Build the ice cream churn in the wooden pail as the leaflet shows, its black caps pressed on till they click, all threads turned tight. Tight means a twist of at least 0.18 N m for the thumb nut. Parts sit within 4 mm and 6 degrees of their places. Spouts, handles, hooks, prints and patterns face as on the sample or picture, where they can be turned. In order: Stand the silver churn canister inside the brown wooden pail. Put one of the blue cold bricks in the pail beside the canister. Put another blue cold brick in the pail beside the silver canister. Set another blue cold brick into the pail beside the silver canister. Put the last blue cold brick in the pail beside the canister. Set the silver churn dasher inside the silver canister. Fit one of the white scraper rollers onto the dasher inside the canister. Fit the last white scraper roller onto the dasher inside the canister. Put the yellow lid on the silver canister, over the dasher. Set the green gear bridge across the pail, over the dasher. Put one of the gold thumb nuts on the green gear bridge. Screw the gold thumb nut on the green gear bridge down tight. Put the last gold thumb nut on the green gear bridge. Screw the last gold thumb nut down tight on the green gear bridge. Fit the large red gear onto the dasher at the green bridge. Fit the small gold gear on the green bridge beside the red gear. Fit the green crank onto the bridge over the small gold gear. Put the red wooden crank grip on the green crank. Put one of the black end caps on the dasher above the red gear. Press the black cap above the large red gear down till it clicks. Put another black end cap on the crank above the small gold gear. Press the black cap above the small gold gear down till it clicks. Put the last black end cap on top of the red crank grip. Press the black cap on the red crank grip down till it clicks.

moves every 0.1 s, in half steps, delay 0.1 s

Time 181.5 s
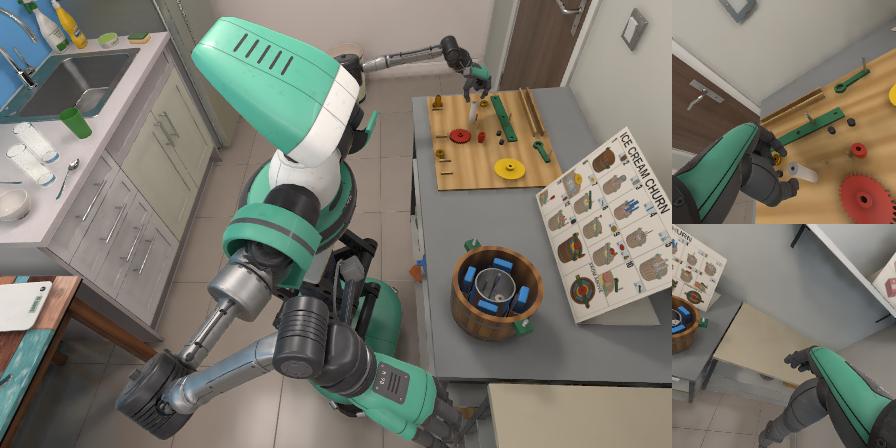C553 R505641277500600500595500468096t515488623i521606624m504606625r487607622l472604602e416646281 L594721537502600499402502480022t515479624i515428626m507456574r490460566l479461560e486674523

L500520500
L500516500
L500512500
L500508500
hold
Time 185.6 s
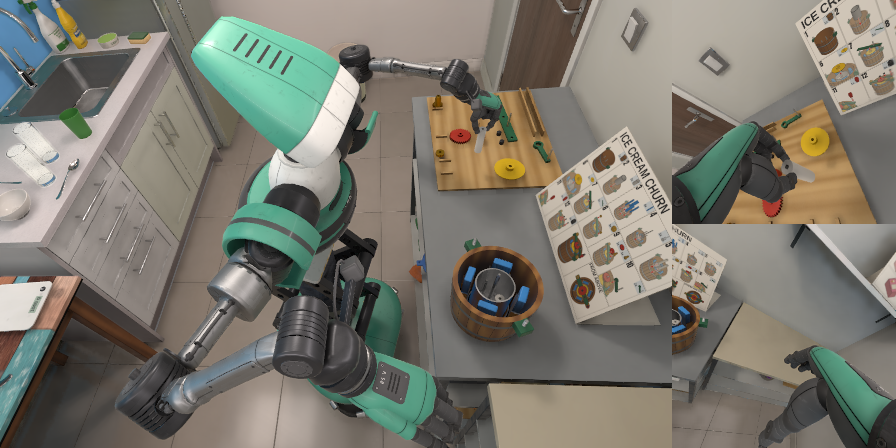C553 R505641277500600500595500468096t515488623i521606624m504606625r487607622l472604602e416645281 L584701472501600499403501477008t516471624i516440625m507455563r490458556l478458551e494668523

L482480387
L482480387500498500500
L482480387
L482480387
L482480387e593424428
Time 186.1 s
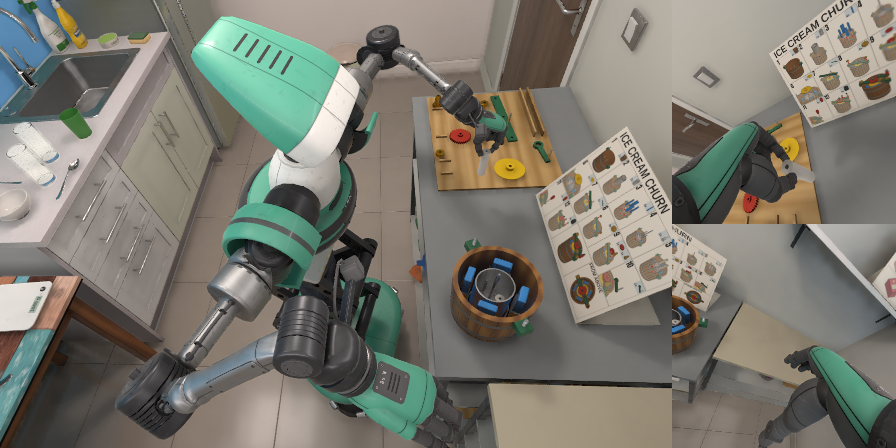C553 R505641277500600500595500468096t515488623i521606624m504606625r487607622l472604602e416645282 L580697444501600499403501476008t516471624i516440625m507455563r490458556l478458551e516654517

L482480387e585424421
L483478388e578428409
L480480386499498501500e572438400
L482480384e564444392
L480480386e554456390
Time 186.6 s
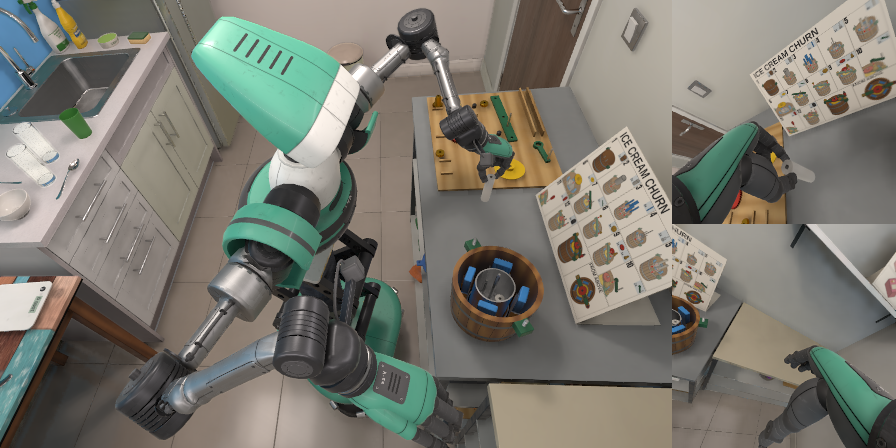C553 R506641277500600500595500468096t515488623i521606624m504606625r487607622l472604602e416646281 L575692416501600499403500475008t516471624i516440625m507455563r490458556l478458551e537636497

L482480387e543462388
L482478387499498499500e533466386
L480480386e526474385
L479480387e516480387
L482478387499500501500e507484390
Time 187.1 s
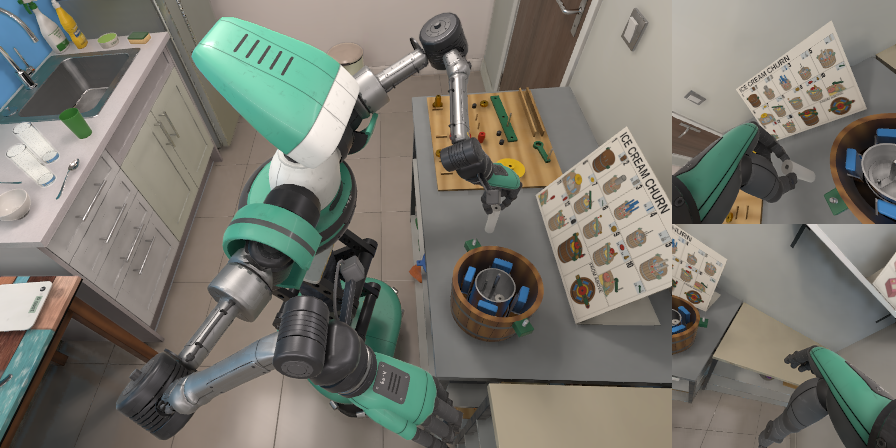C553 R505642277500600500595500468096t515488623i521606624m504606625r487607622l472604602e416646281 L571687387501600499404500473008t516471624i516440625m507455563r490458556l478458551e548627468

L480488391e500490391
L482500396
L486526420499498499500
L492556453
L497570483
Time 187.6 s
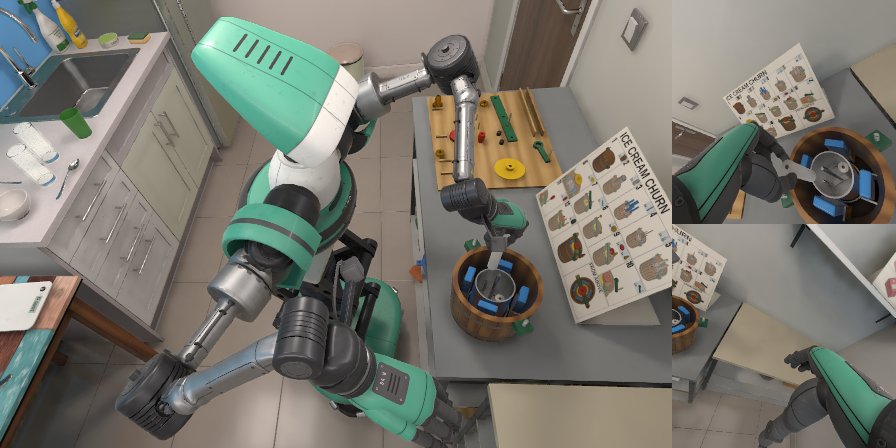C553 R505642276500600500595500468096t515488623i521606624m504606625r487607622l472604602e416646281 L567688363500600499404500472008t516471624i516440625m507455563r490458556l478458551e548625441

L500562497
L501542501
L501524501
L500510500
hold
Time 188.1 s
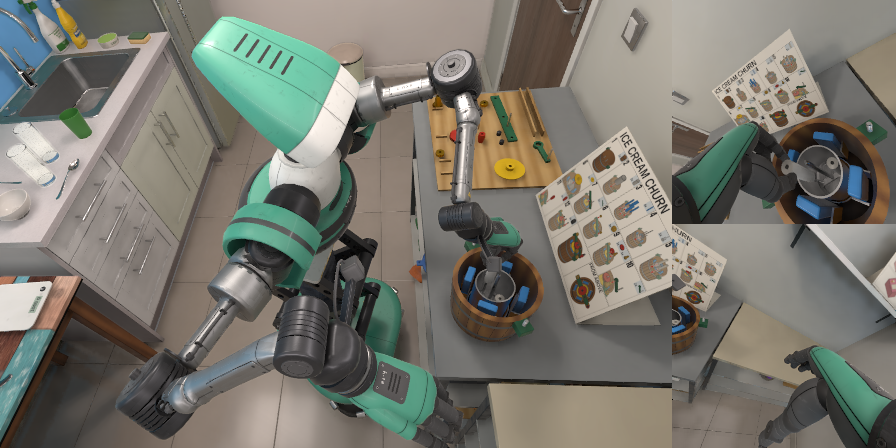C553 R505641277500600500595500468096t515488623i521606624m504606625r487607622l472604602e416646281 L567700362500600499404500472008t516471624i516440625m507455563r490458556l478458551e550632437

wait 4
L499500501
L499502504
L497506506e499494504
L497508506
L499510504
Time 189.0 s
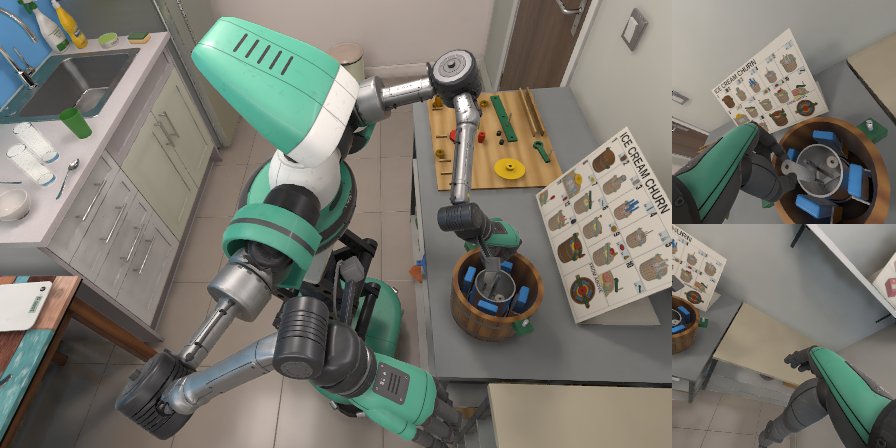C553 R505642277500600500595500468096t515488623i521606624m504606625r487607622l472604602e416646281 L567701362500600499404500472008t516471624i516440625m507455563r490458556l478458551e550632438

L500512503t500488497r500499500
L500512503
L499510501
hold
L500502500
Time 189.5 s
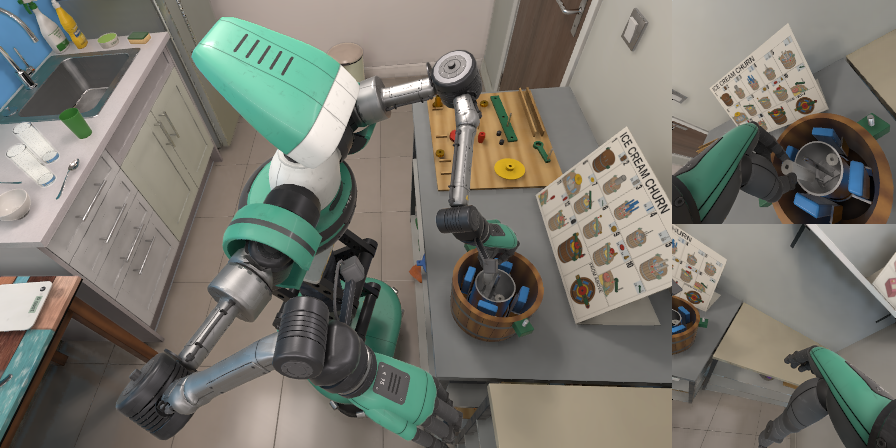C553 R505642277500600500595500468096t515488623i521606624m504606625r487607622l472604602e416646281 L567703363500600499404500472008t516471624i516440625m507455563r490457556l478458551e551632438

hold
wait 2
L500502500
L500506500
L500516500
L500522500
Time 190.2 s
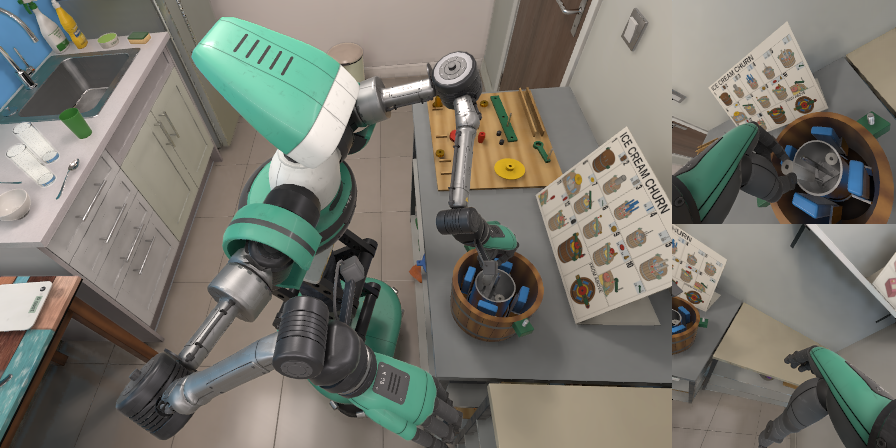C553 R505642277500600500595500468096t515488623i521606624m504606625r487607622l472604602e416646281 L567705363500600499404500472008t516471624i516440625m507455563r490457556l478458551e551633437

L500528500
L500532500
L499534501
L499532501
L500526500497500500500
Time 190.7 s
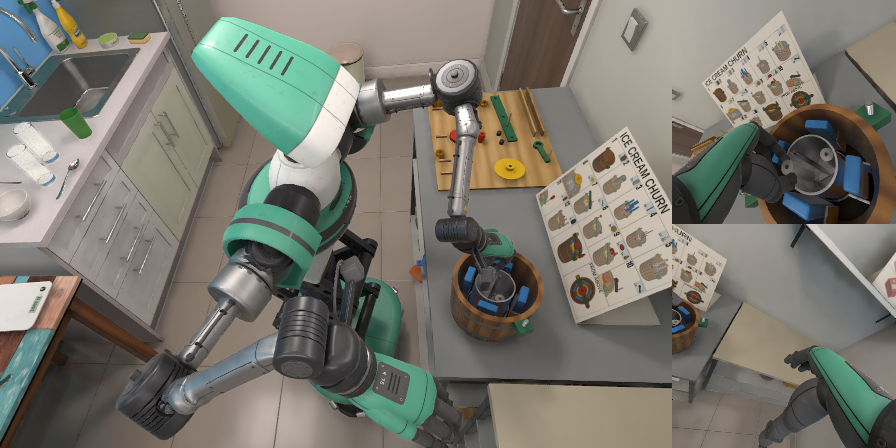C553 R505642277500600500595500468096t515488623i521606624m504606625r487607622l472604602e416646281 L567712363500600499404500472008t516471624i516440625m507455563r490457556l478458551e552637436

L500520500
L500514500
L499510501
L500504500
hold
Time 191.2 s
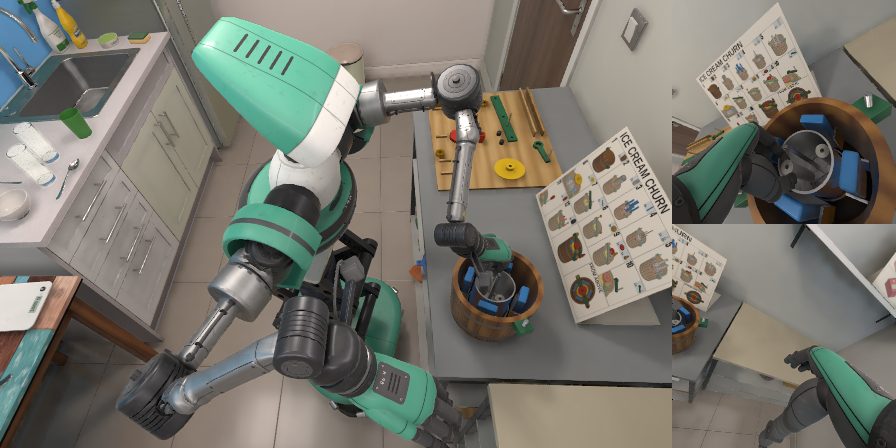C553 R505642277500600500595500468096t515488623i521606624m504606625r487607622l472604602e416646281 L567717363500600498404500472008t516471624i516440625m507455563r490457556l478458551e552639436

L500500500
hold
hold
hold
Lt500494499i501506499
Lt499500500i500501500
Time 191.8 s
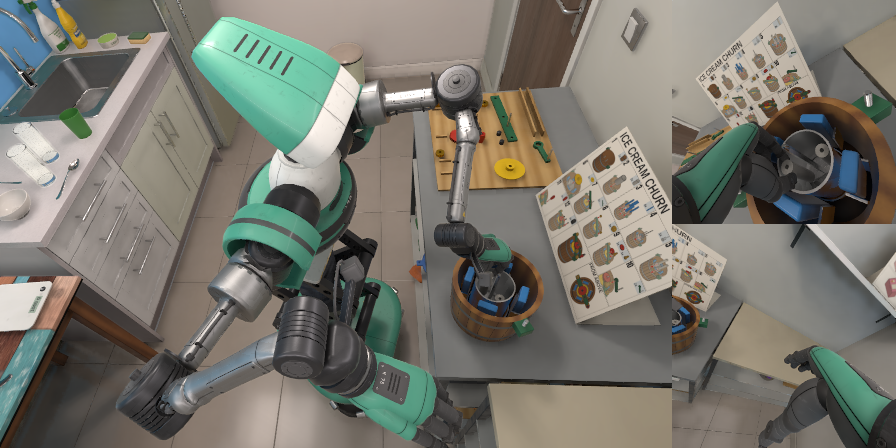C553 R505642277500600500595500468096t515488623i521606624m504606625r487607622l472604602e416646281 L567717363500600498404500472008t516471624i516440625m507455563r490457556l478458551e552639436

Lt500501500i500499500
Lt500502500i500499500
Lt500502500i500498500
hold
Lt500502500i500499499
hold
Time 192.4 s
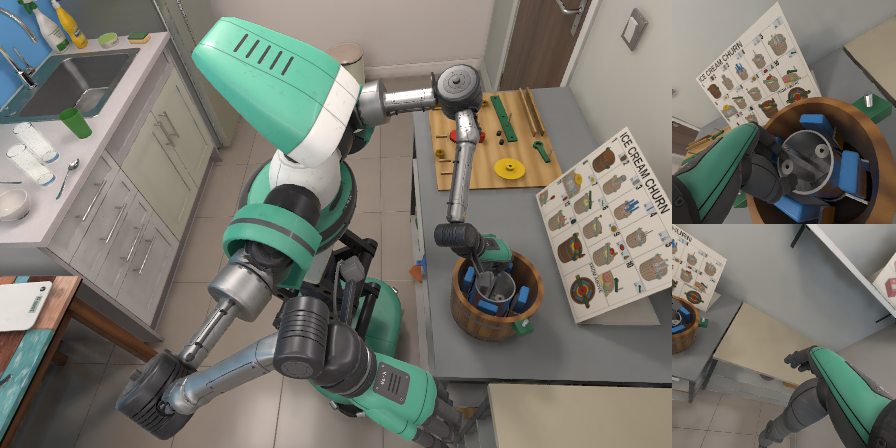C553 R506642277500600500595500468096t515488623i521606624m504606625r487607622l472604602e416646281 L567717363500600498404500472012t516472624i515437626m507455563r490457556l478458551e552639436

Lt500503500
Lt499503500
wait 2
L499494501t498500500i499498500m499502512r500503510l501503509e497490497
L499484501t499498500i500501500m499502511l501503508
L499468501t499495499i500505499m500501506r500502505l501501505
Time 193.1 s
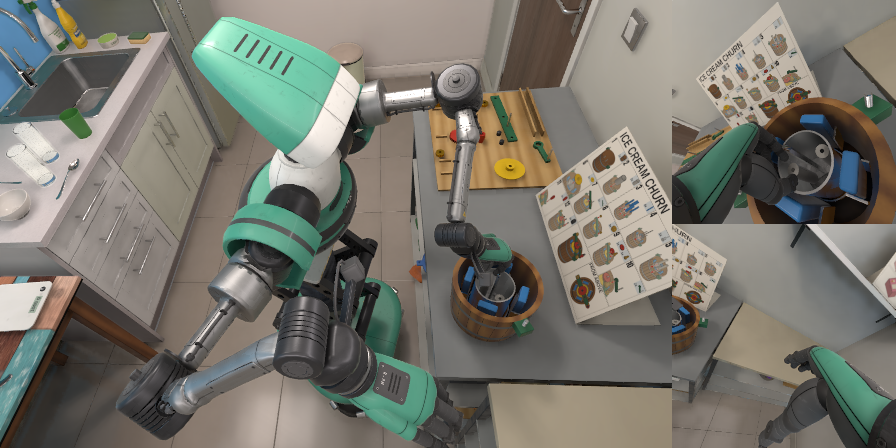C553 R506642277500600500595500468096t515488623i521606624m504606625r487607622l472604602e416646281 L567716363500600498404500472012t516473624i515436625m506457569r490459561l479461555e552639436

L500454500t500497499i501504499m500499498r500499498l500499499
L500452500t500501501i500497501m500499502r500500501l500500501
L500468500i499495501m500500502r500500502l500500502
L500484500m500500502r500500502l500500502
Lm500500501r500500501l500500501
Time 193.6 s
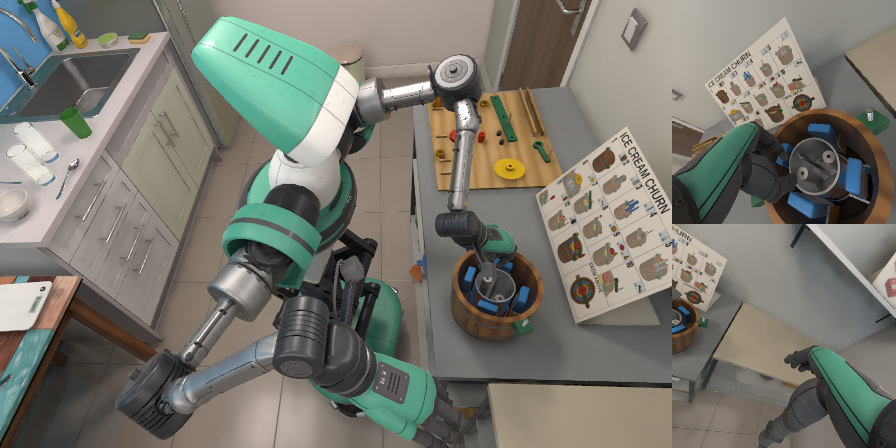C553 R505641277500600500595500468096t515488623i521606624m504606625r487607622l472604602e416646281 L567707363500600498404500472011t515472624i515435625m506456573r490460565l479461559e551635437

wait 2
Lt500501500i500498500m500500501
Lt499509502i500488502m499500511
L500498500t500521502i502480502m498486535
Lt500533499i505474501m497457547
Lt501528498i505474498m499443538
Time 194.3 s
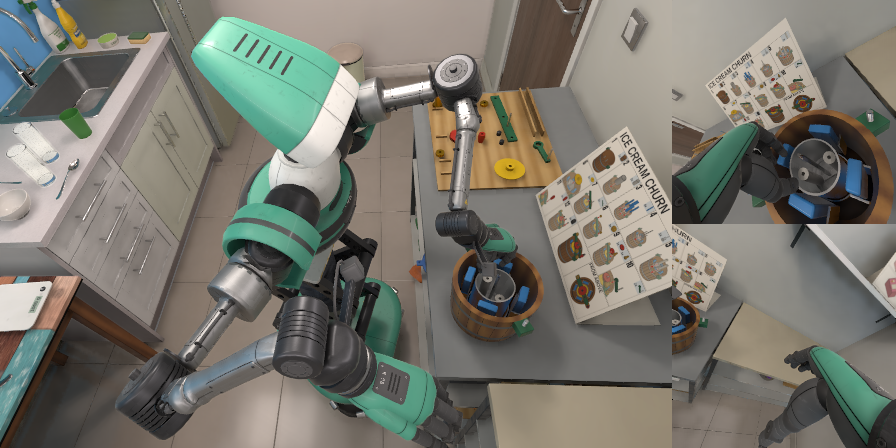C553 R505642277500600500595500468096t515488623i521606624m504606625r487607622l472604602e416646281 L567707363500600498404500472026t515481626i515423627m506456588r490460566l478461560e551634437

Lt500518497i506480497m502456516
Lt500510497i505489497m503478502
Lt500505499i503495499m502489500
Lm500493500
hold
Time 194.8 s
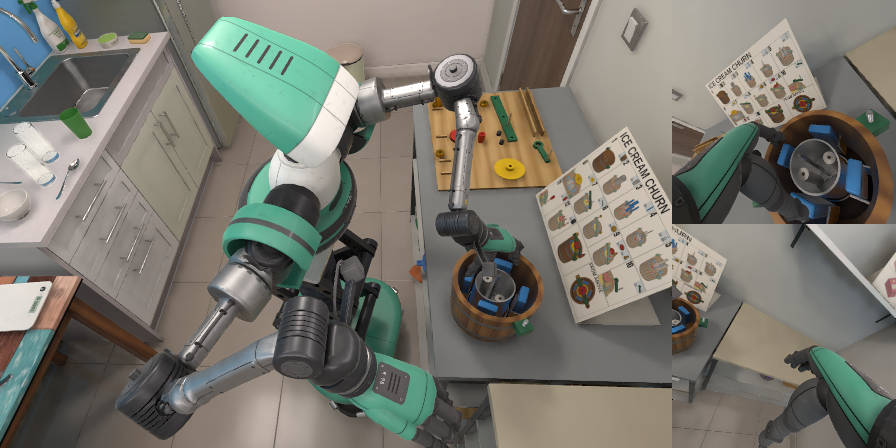C553 R505642277500600500595500468096t515488623i521606624m504606625r487607622l472604602e416646281 L567707363500600498404500472096t515511623i523397625m506398625r490460566l478461560e551634437

L500494503
L500482503
L506468514500496500500t500491501i500508501m500505500
L516458538501490501500t500485501i500514501m500511500e498476534
L529464568503484500500t500485501i500514501m500512500e499476555
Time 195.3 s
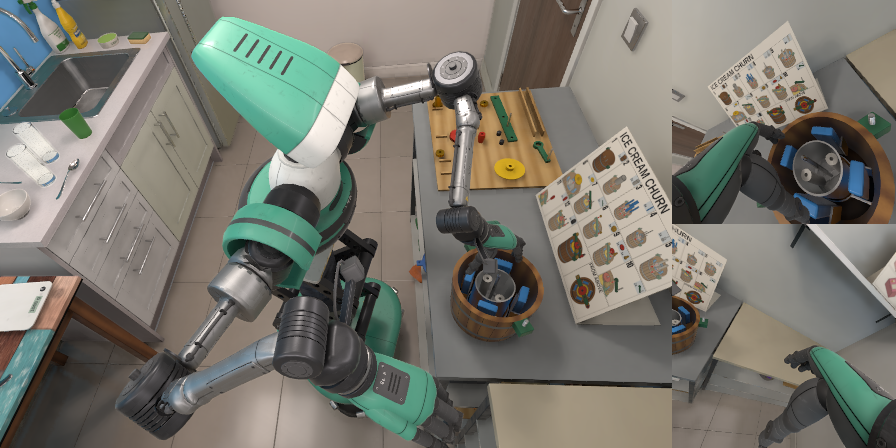C553 R505642277500600500595500468096t515488623i521606624m504606625r487607622l472604602e416646281 L567704363500600498404500471096t515510624i523396625m506395625r490460566l478461560e551633439

L539486591501478499500t500488500i500512500m500512500e504490574
L542510603500474500500t500487500i500512500m500512500e505504578
L544522604500474500500t500486500i500511500m500512500e502508578
L544528604500474500500t500494500i500511500m500512500
L542532603501474501500t500497500i500505500m500510500
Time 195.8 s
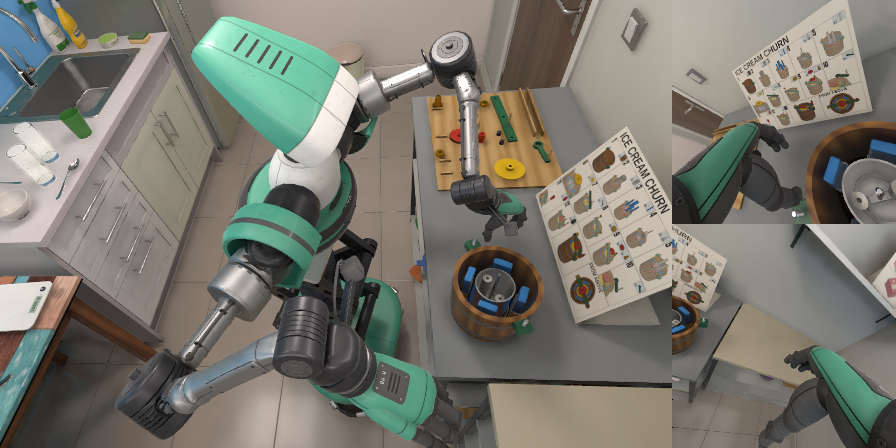C553 R506641277500600500595500468096t515488623i521606624m504606625r487607622l472604602e416646281 L576701385501600498411500454056t515487624i523418625m506415625r490460566l478461560e551631456

L544532601501474501500t500498500i500504500m500505500
L544534601503474500500m500503500e491516564
L544534601501474499500t500501500i500501500e488518561
L542530600501474499500t500496499i500503499m500504499r500500499l501500499e485518561
L541532601500474500500t500499500i501500500m500501500r500500501l501500500e484524560
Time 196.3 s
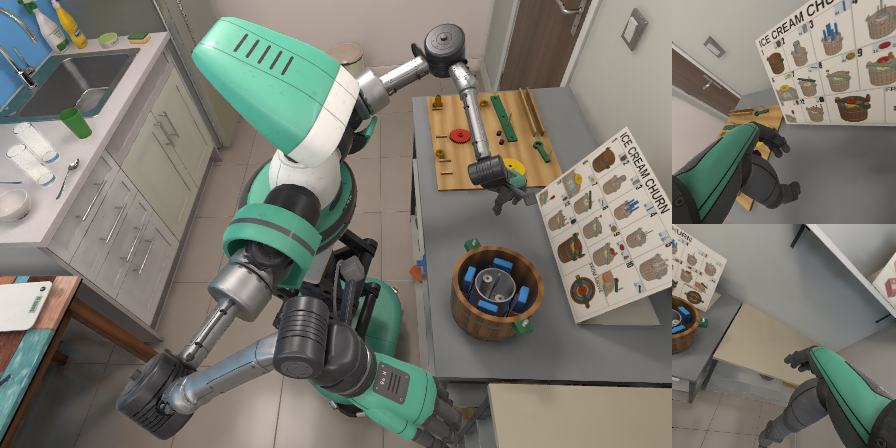C553 R505641277500600500595500468096t515488623i521606624m504606625r487607622l472604602e416646281 L586710411501600499423500436044t515483624i523425626m506424625r490460566l478461560e550636474

L542532603500476500500t500497500i500501500m500501500r500500501e481522557
L542532603500476500500t499500500i500499500m500499500r500500501e481522551
L544532601501474499500
L542530600501474499500i500499500e484532543
L542534600500474500500e482538538
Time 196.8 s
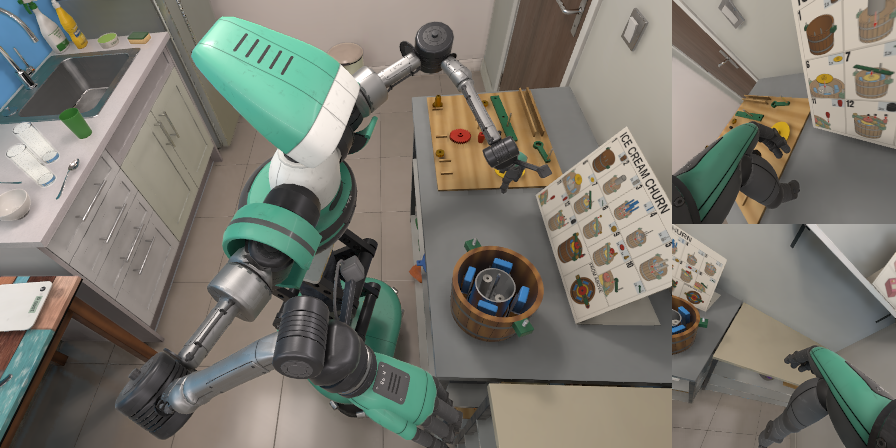C553 R505641277500600500595500468096t515488623i521606624m504606625r487607622l472604602e416645282 L597718436501600499439499420041t515481624i524426625m506425625r490460566l479461560e545642488

L542532600500474500500e482532536
L544534601501474499500e485526527
L539536597501476499500e489528520
L536536589500478500500e493526513
Re500500500 L531536572500482500500e497524506
